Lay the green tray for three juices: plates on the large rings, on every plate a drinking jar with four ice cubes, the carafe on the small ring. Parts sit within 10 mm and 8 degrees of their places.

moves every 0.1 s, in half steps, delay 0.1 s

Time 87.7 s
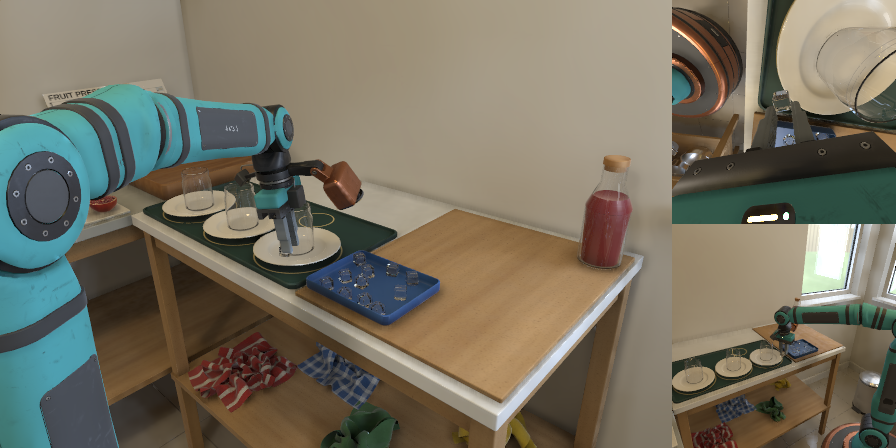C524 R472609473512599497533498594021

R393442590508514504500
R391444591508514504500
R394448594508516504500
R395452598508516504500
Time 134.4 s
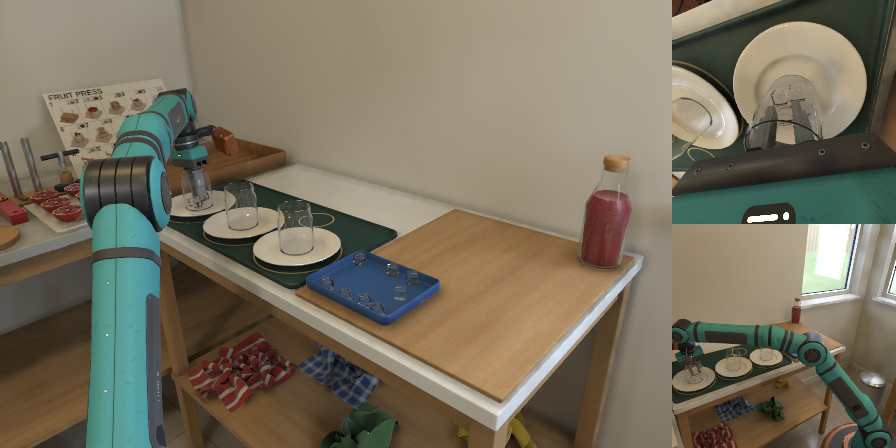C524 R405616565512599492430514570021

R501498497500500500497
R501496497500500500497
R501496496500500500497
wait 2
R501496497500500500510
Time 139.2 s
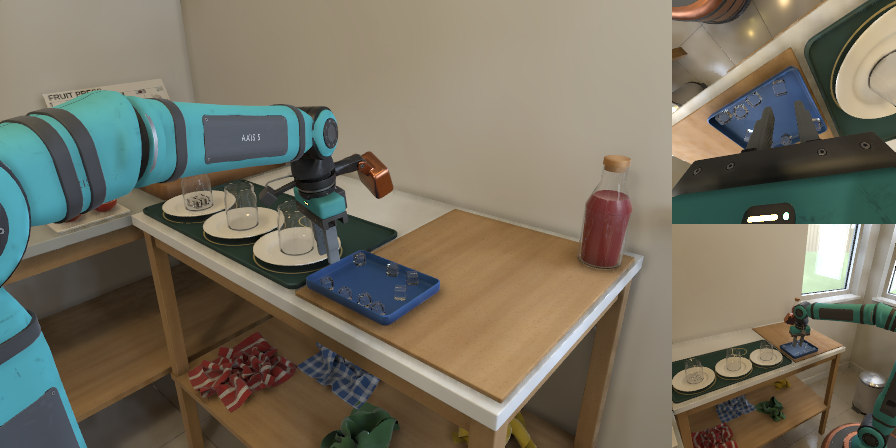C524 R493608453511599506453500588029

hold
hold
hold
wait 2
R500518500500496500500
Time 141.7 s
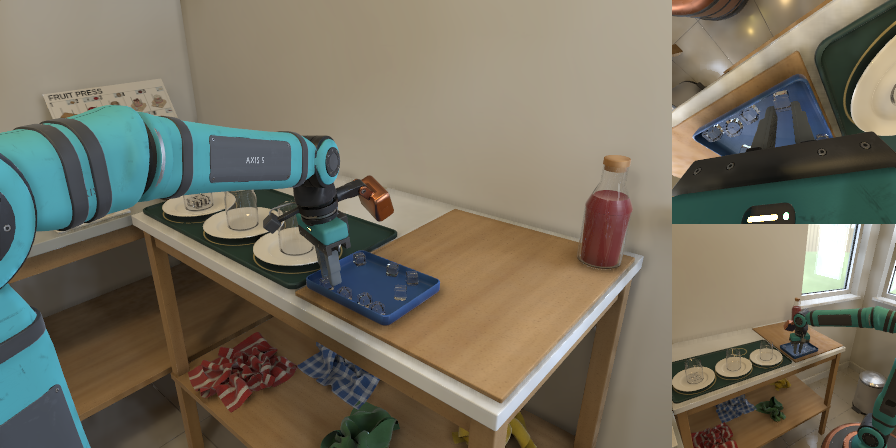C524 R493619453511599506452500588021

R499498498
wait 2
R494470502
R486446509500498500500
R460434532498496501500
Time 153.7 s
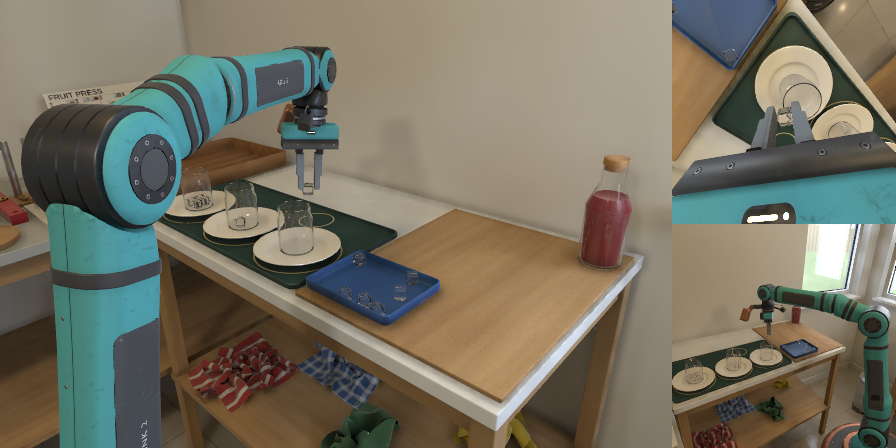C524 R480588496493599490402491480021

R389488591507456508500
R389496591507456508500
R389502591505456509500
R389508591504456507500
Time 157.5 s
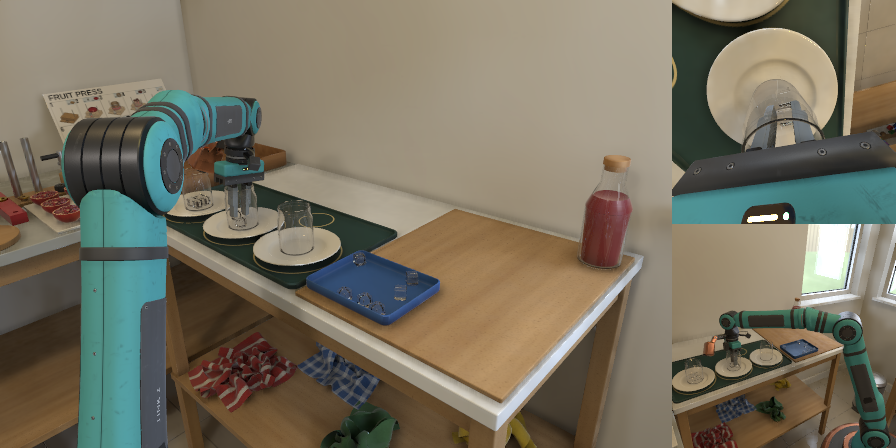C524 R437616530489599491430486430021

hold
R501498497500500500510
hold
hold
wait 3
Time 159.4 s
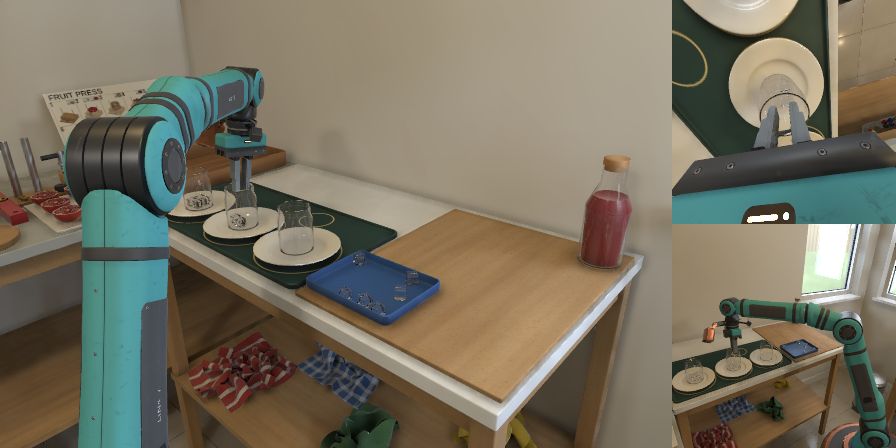C524 R441598529489599492429486431016

R598482390496532493500
R602492386496534493505
R605498383496534493500
R605500383496534493500
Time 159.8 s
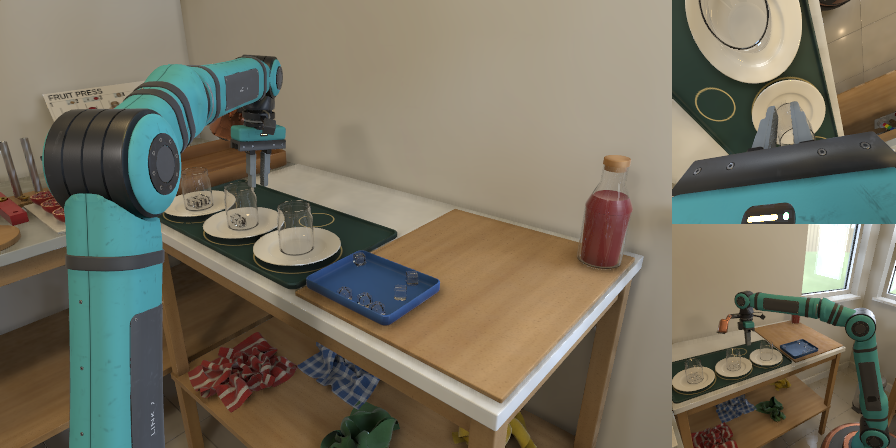C524 R455593514490599492418487444021

R605500383496534493500
R603502384496534493500
R603504384496534493500
R605508383497534492504
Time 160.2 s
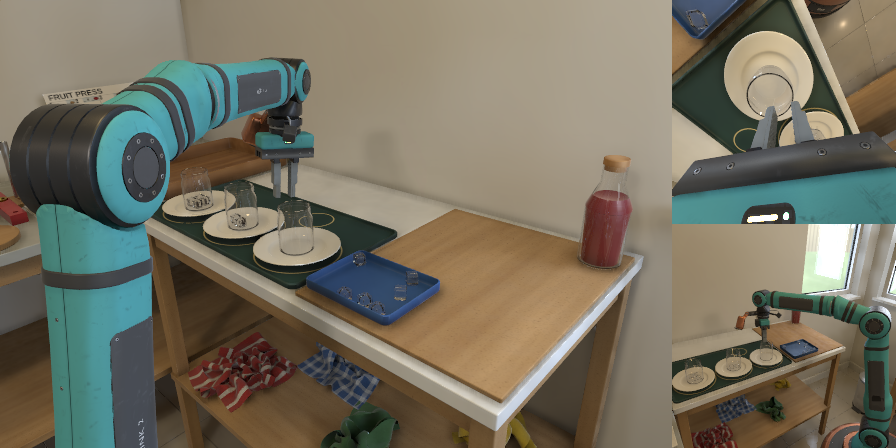C524 R471594496492599491409489461021

R605510383497536492500
R605512383495536491500
R605514385495534491500
R603516386495534491506
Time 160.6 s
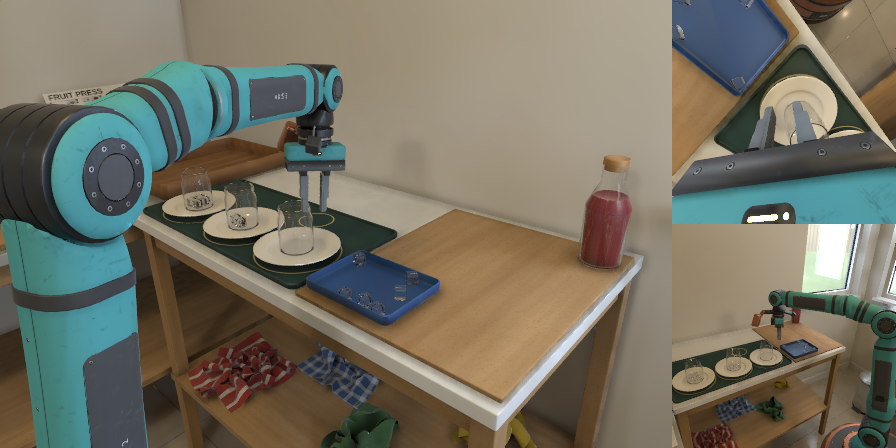C524 R487596478493599491402492480025

R603518386496534493500
R603518384496534493500
R603522386496534493500
R602526386496534493500
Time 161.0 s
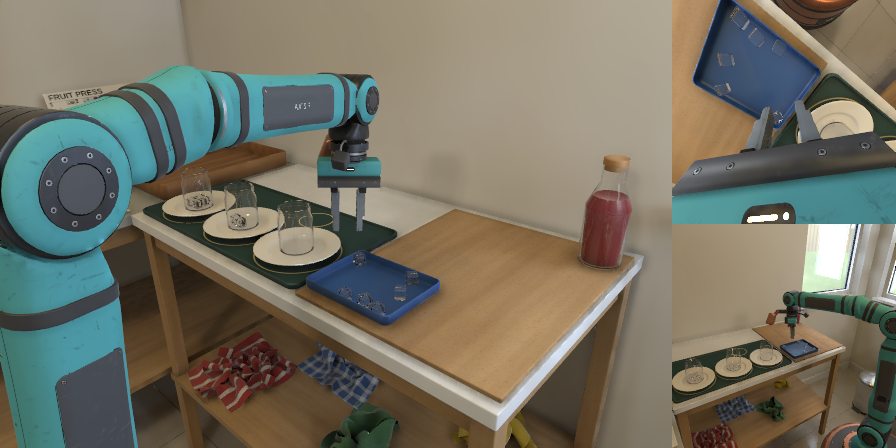C524 R503599460495599489400495498031

R593536398497530492500
R579546413496526493500
R556546439498518494500
R534542462
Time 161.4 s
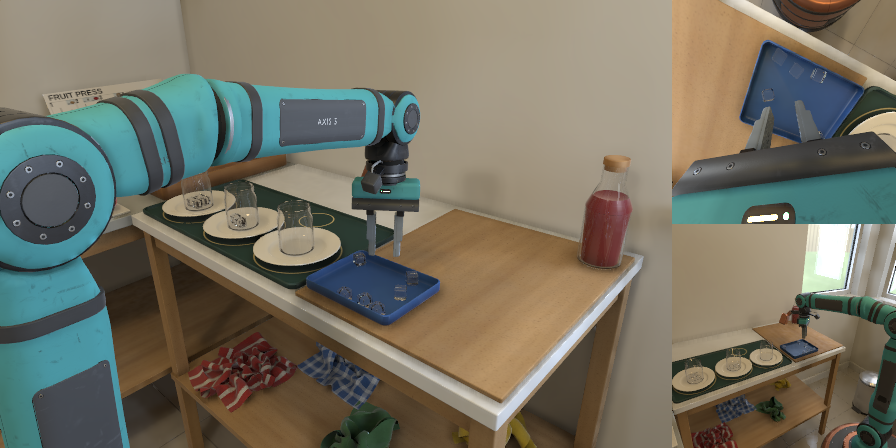C524 R518604444496599488401498516031

R515530480
R506518492499502498500
R501508497
hold
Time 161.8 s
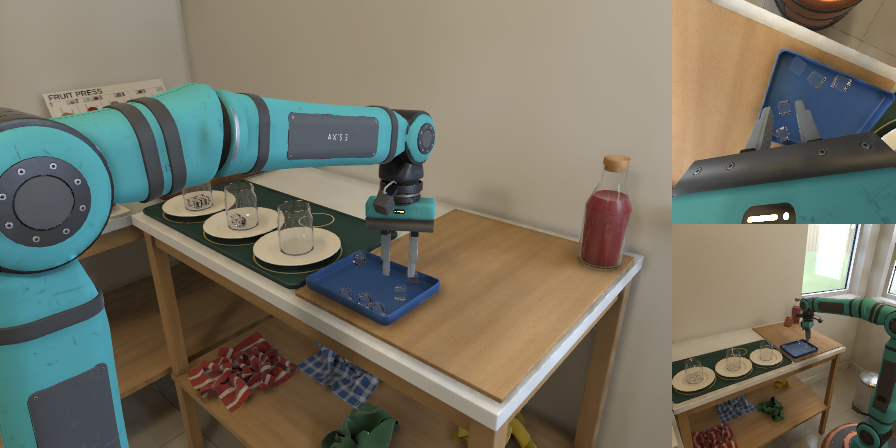C524 R523610439497599488402499520031

hold
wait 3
R497498499
R496498501
hold
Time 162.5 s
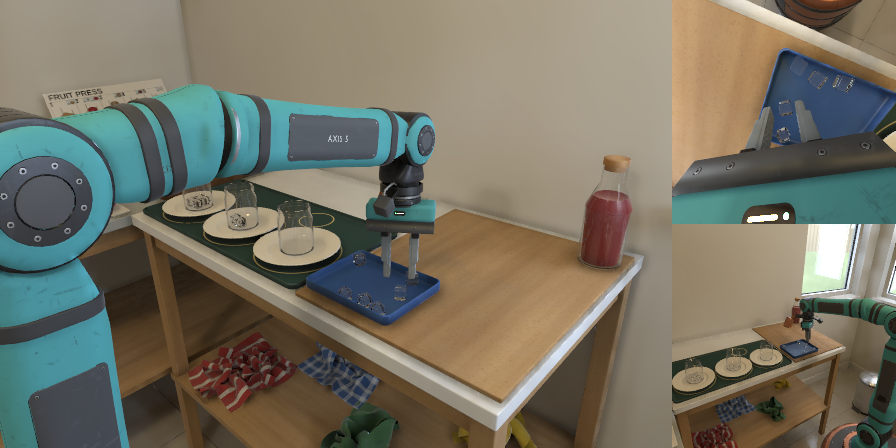C524 R523610439497599488402500521031

hold
hold
hold
R499518498500498500500
R499538498500496500500
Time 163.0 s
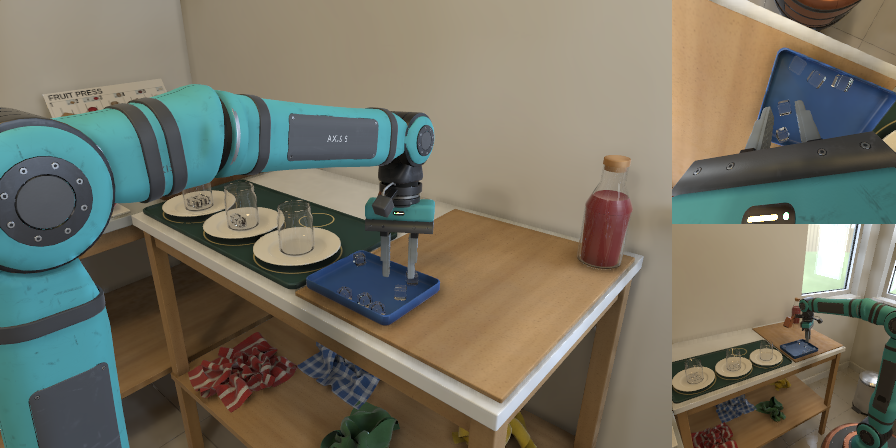C524 R523610439497599488402500521031

R499548498
R499544498
R500528500500498500500
R499518498
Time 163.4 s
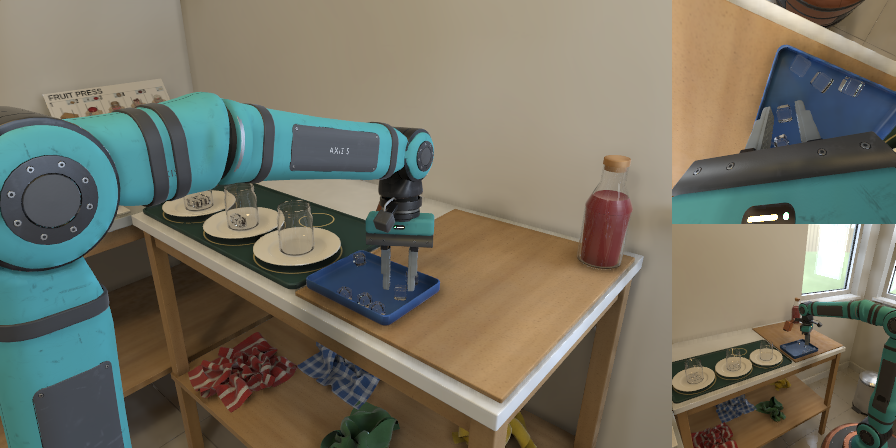C524 R523617439497599488402500519031

hold
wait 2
R498498501500500500487
hold
hold
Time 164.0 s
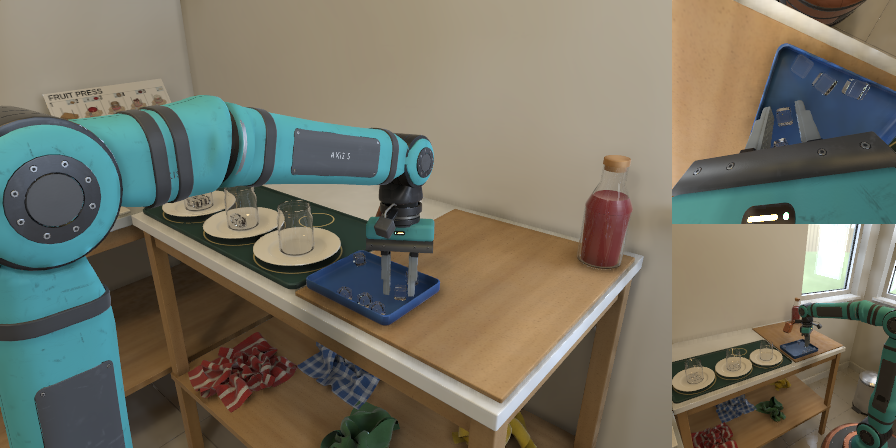C524 R523619439497599487402500518031

hold
hold
hold
R499498498
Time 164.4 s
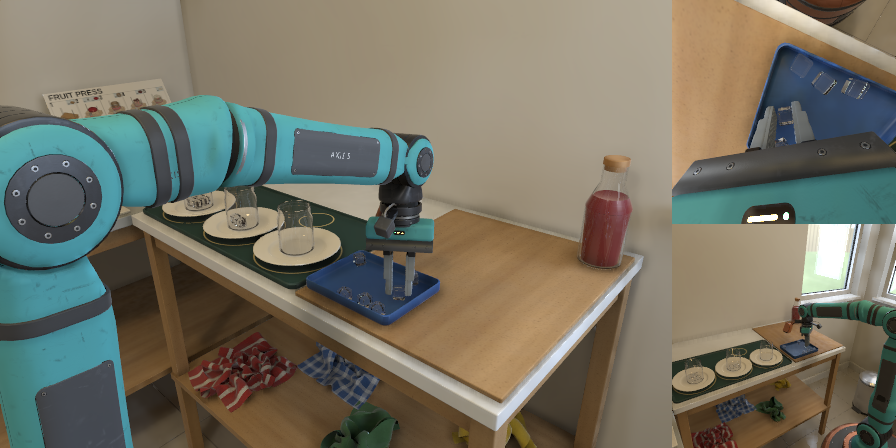C524 R523619439497599487402500518021

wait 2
R494470502
R487442511502502499500
R463422535504508499500
R440422560504514501500
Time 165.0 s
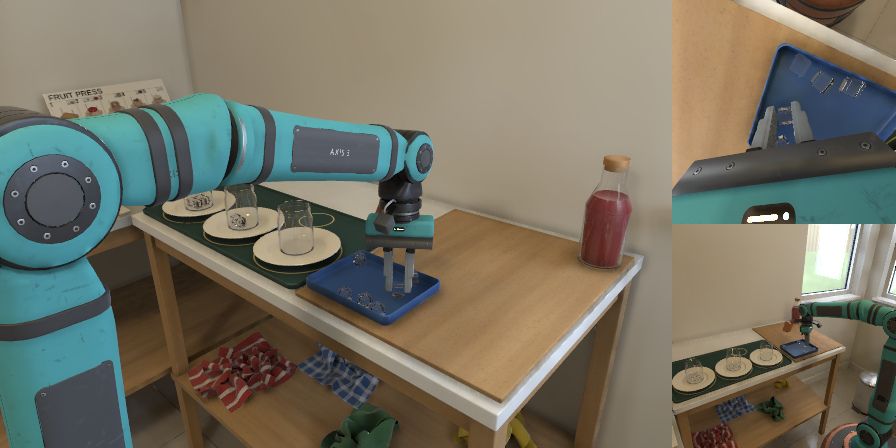C524 R522616440497599487402500519021

R419428581505518503500
R411434593507518502500
R405436596507518502500
R404436599508520504500
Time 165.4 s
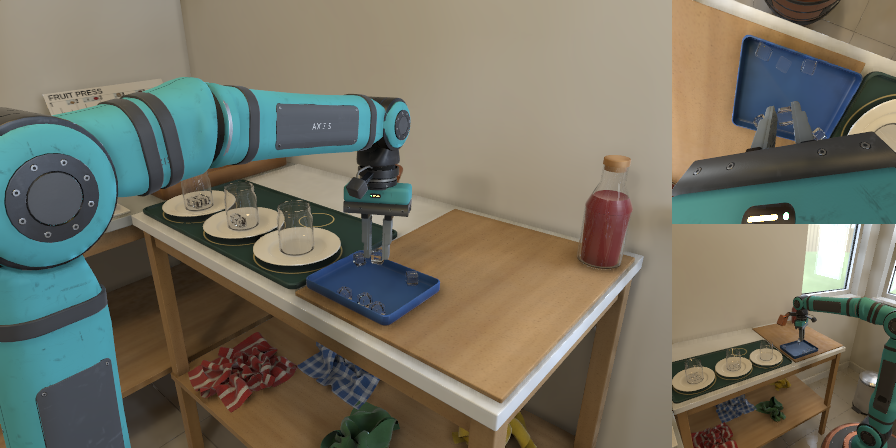C524 R512605451496599490404499527021

R404438599508520504500
R404442599508520504500
R402448600508520504500
R400452600509520503500
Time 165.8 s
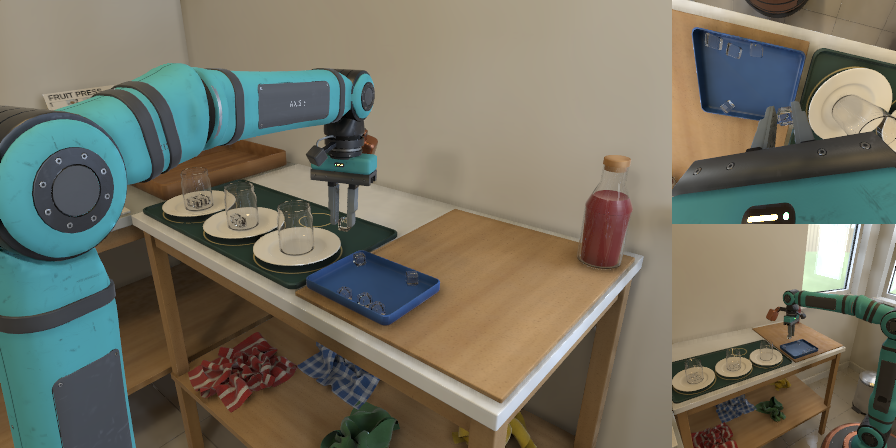C524 R497595467494600494407497536021

R399460603509522503500
R398466605509522503500
R398474605508522504500
R398480607508520504500
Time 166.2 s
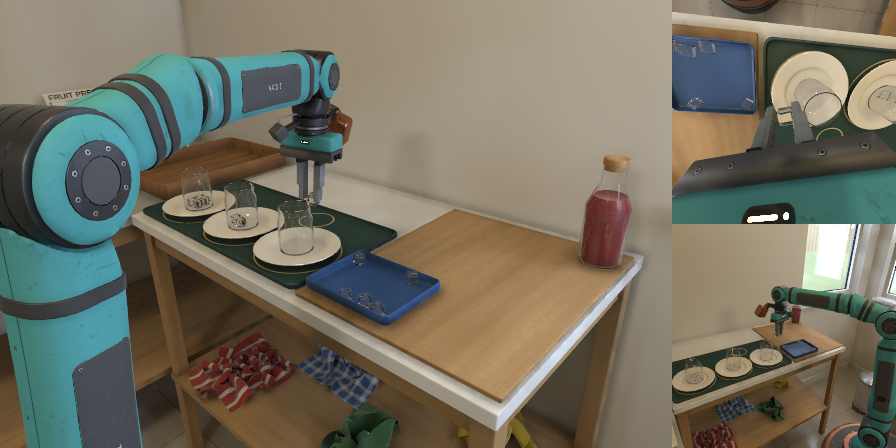C524 R482589483493600499412494547021

R398488607507520502500
R398494607507520502500
R398500605507520502500
R398504605509520503500
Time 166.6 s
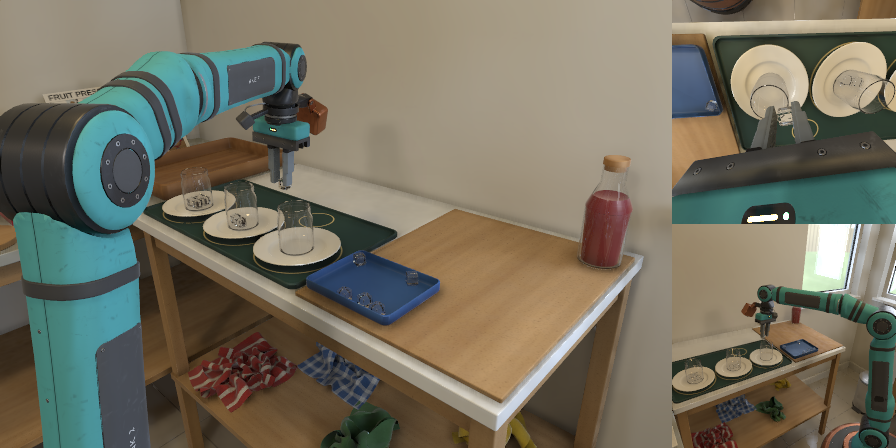C524 R466586500492600503418492556021

R398508605509520503500
R399510603509520503500
R407512596508518504500
R419516581507516502500
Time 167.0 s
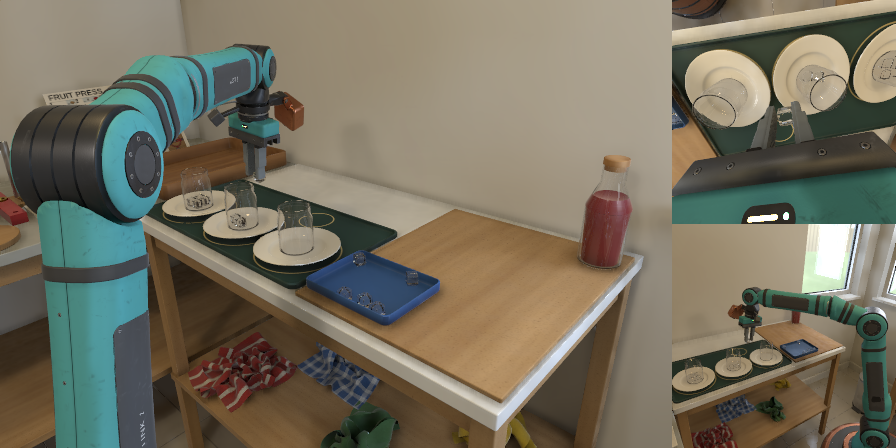C524 R450588517492599509424488564021

R442518559
R462518538503508501500
R481514519503504501500
R492510507
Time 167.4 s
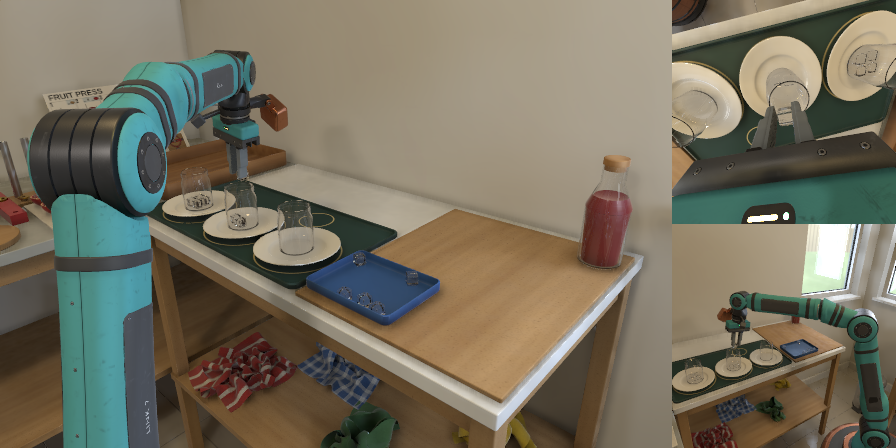C524 R439591529492599512429486569021

hold
hold
hold
hold
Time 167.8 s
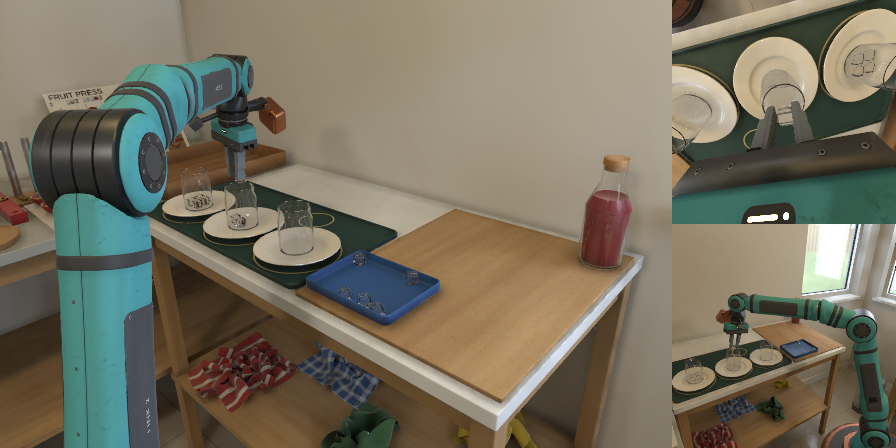C524 R438592530492599512430485570021

hold
hold
R503496495
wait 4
R500516500
R499536504
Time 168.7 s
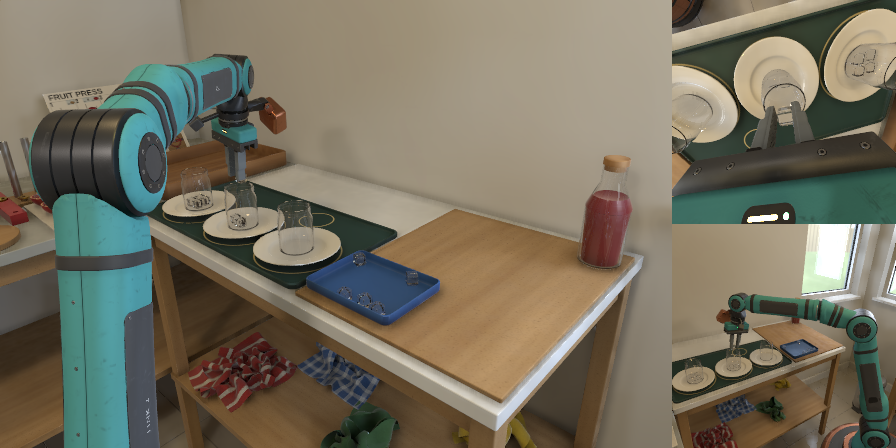C524 R438592530492599512430485570021

R499556509
R499564511
R499568509
R499566504
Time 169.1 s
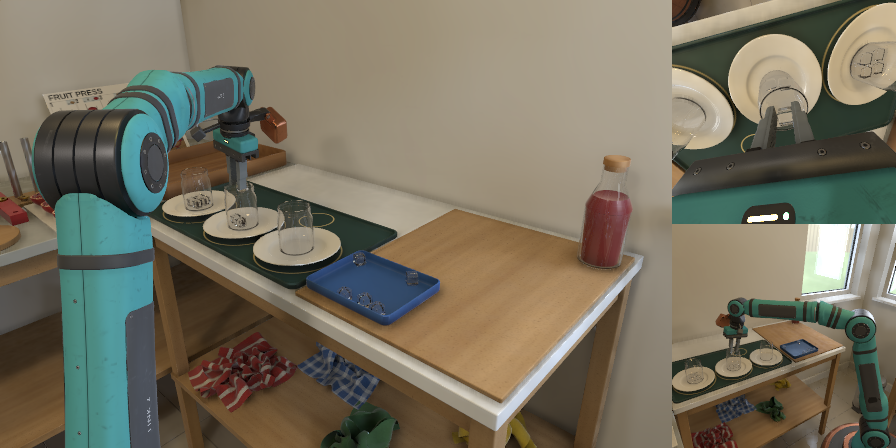C524 R438600531492599512430486570021

R497562503
R497556503
R494548502499500503500
R496538499496498506500
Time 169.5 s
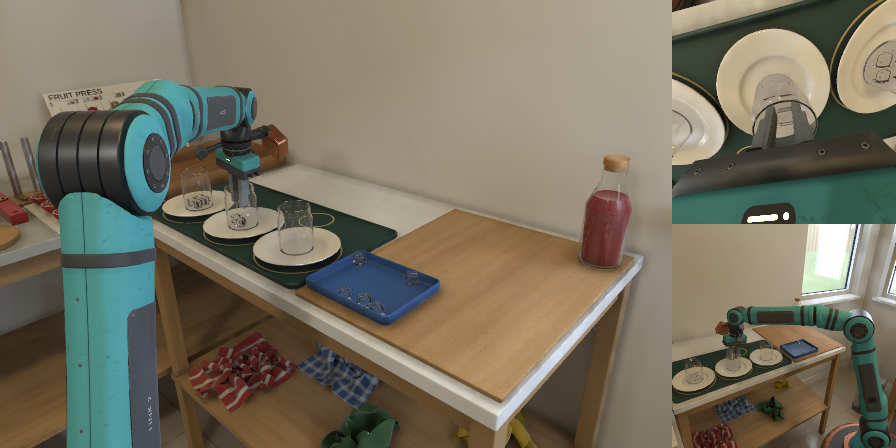C524 R438610532492599512430485570021

R495524497492498507500
R496510495492498507500
R499502498498500501500
R503496501507502496500
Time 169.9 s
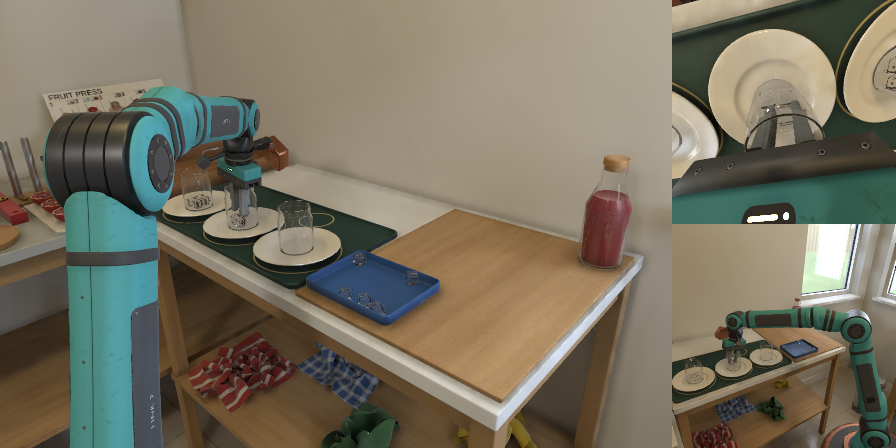C524 R437616533489599509430486570021

R504494501508502493500
hold
R502496499503500497500
hold
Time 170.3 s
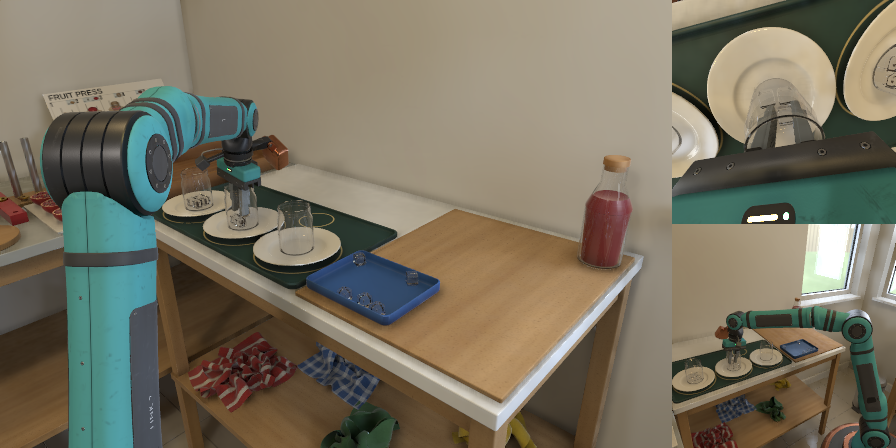C524 R437615533491599512430485570021

hold
hold
R501498496500500500510
hold
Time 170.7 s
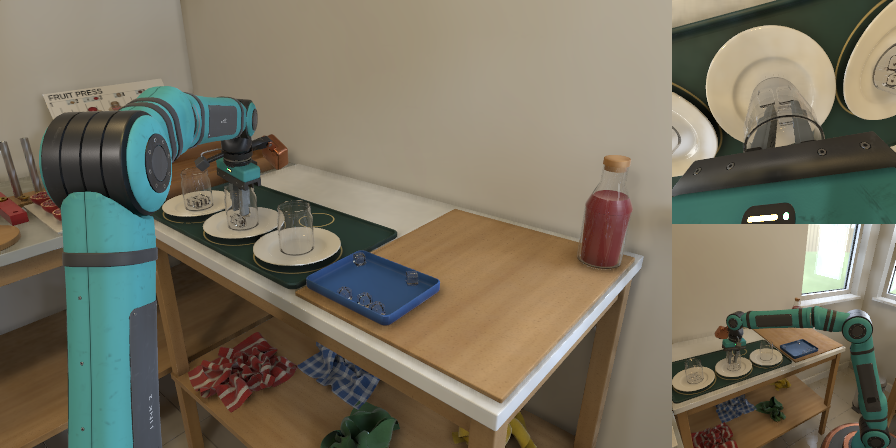C524 R437615533492599512430485570024

R501498497500500500496
hold
hold
hold
hold
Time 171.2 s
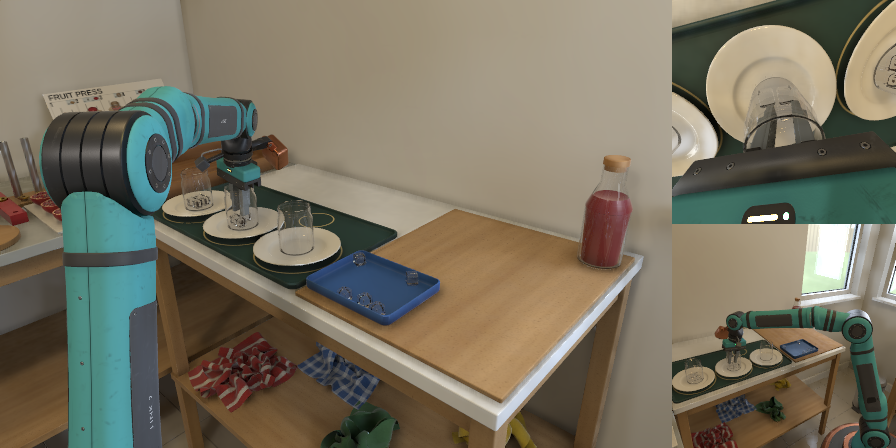C524 R437616533492599512430486570022

hold
R502472493
R503446491500500500494
R504414488
R508398485
R520392470
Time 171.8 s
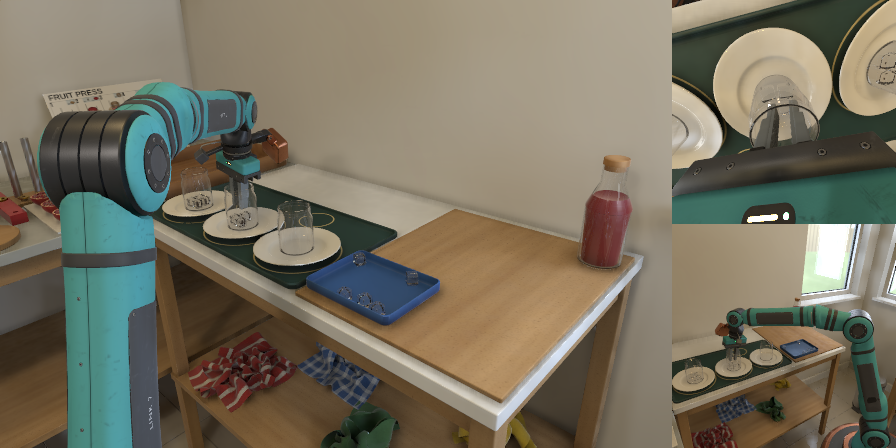C524 R438610532492599512430486570016

R534396451501500497500
R555418423501500496500
R570444399500498494500
R580470385498498494500
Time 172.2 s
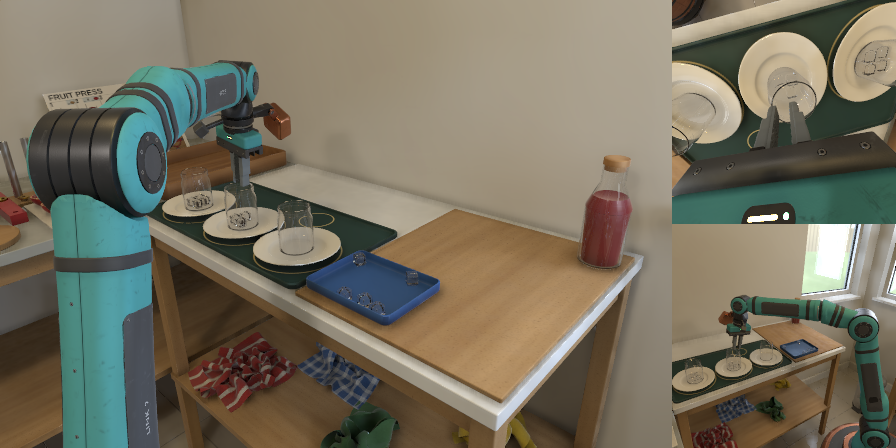C524 R442594526493599512430486570016

R586486377498498494506
R588498376497498492500
R588504376499498492500
R588510376499498492500
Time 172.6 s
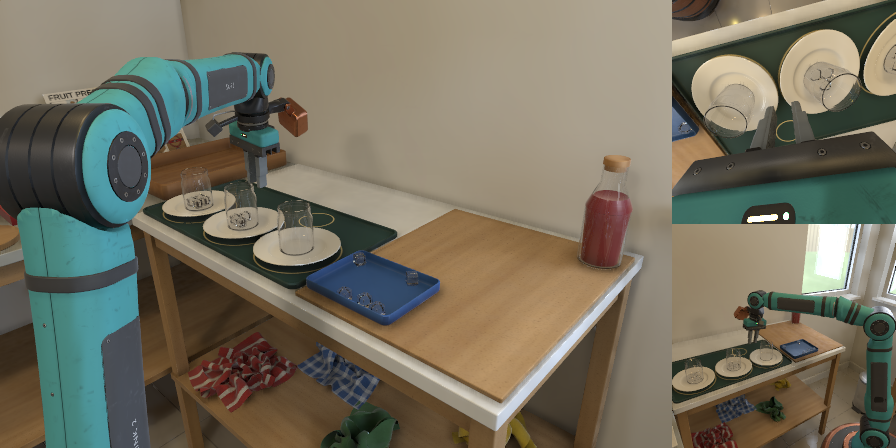C524 R455591508495599512429489569022

R586516377499498492500
R586520377497498492500
R586522377497500492505
R586522377497500492500
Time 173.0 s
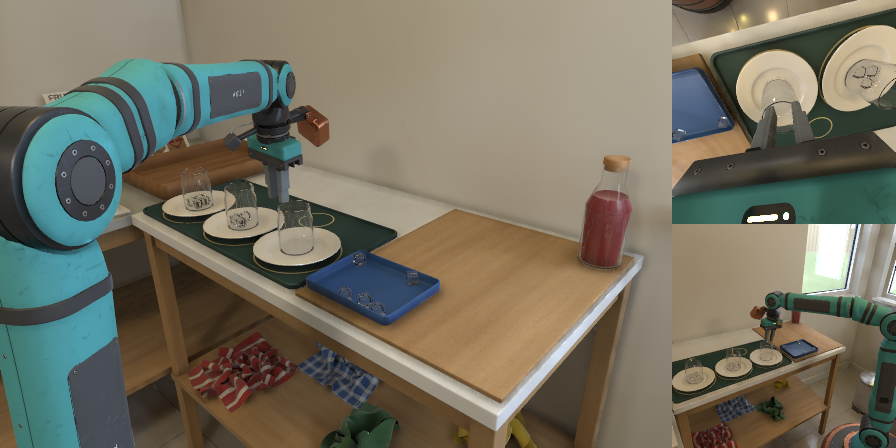C524 R469593489499599511427492568022

R586524377499500492504
R586524377499498492500
R586524377497498492500
R586526379497498492500
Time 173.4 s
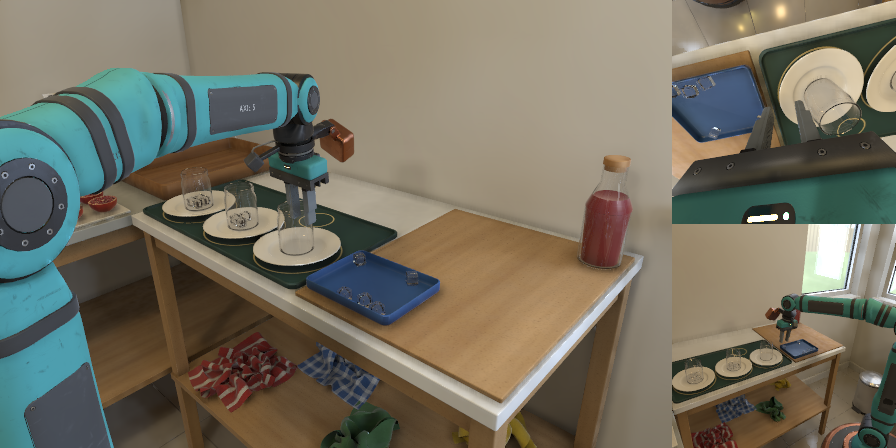C524 R482597470503599511427495568031

R583532382497498492500
R575540395497498492500
R562548412
R543546439498500494500
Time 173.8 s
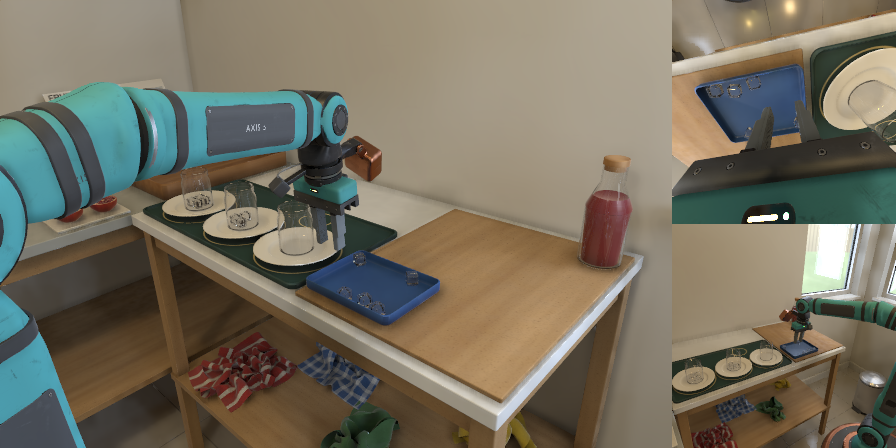C524 R495602452506599510426498567031

R525540462
R511528482
R503518491
hold
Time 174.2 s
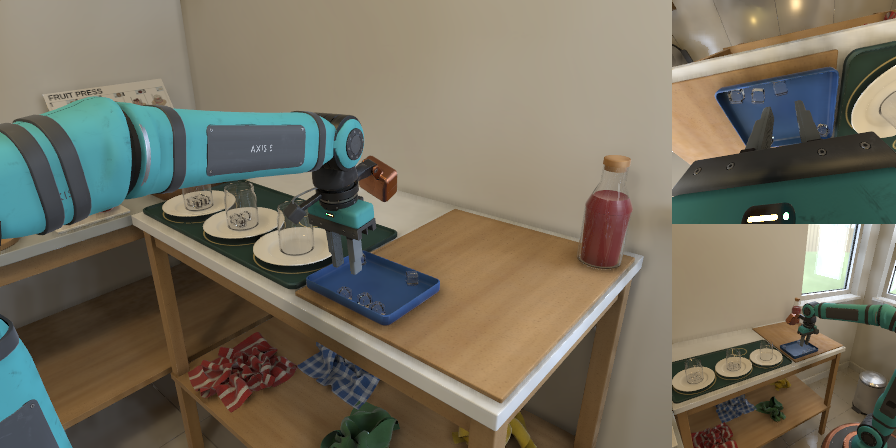C524 R501609444508599509426500567031

hold
hold
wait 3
R496498501
hold
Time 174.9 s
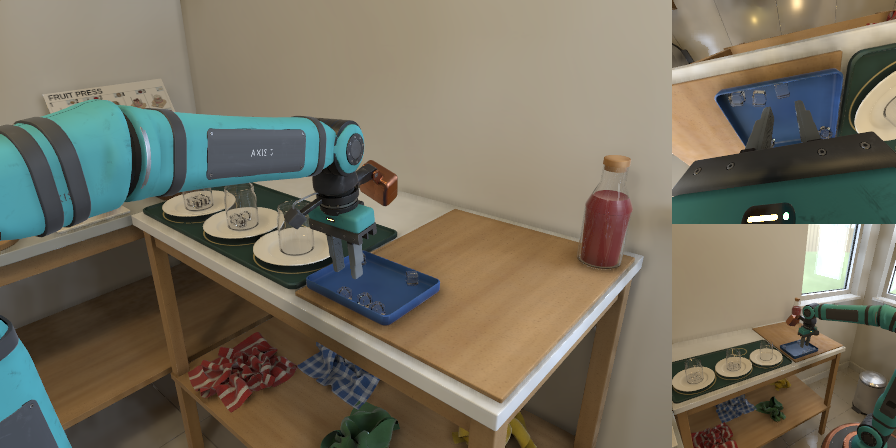C524 R501610444508599509426500567031

hold
hold
hold
R503518501502502499500
R504538505502504499500
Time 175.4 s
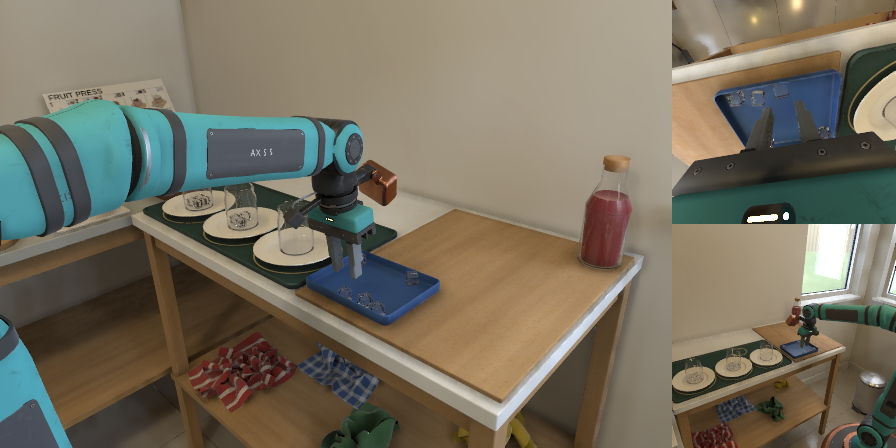C524 R501610444508599509426500567031

R504548505500504500500
R503544503
R500528500
R499516498
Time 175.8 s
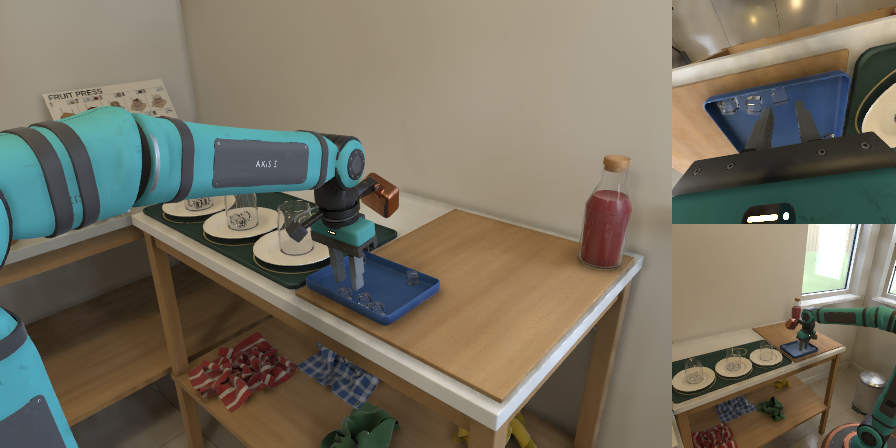C524 R501617445509599509427500569031

R499508498
hold
hold
R497498499500500500487
